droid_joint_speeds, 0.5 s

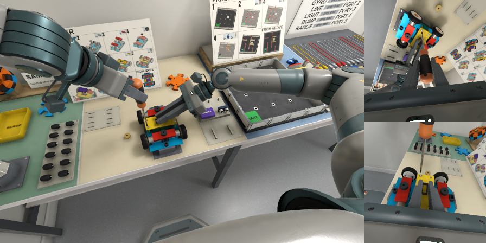R joints 65 51 -84 114 -65 35 -53, 521 -48 88, 0 87 -50, 100 1 0, 15. L joints 127 28 -120 135 -108 42 -111, 501 5 241, 37 -42 -83, 75 66 0, 32. Torso joints 655. Base. Camera 126 -21 587, 57 -16 -80, -27 -96 0

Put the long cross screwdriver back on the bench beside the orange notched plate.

[0.00, 0.00, 0.00, 0.00, 0.00, 0.00, 0.00, 1.00, 0.02, 0.00, 0.01, 0.00, 0.04, 0.00, -0.02, 1.00, 0.000, 0.000, 0.000, 0.000]
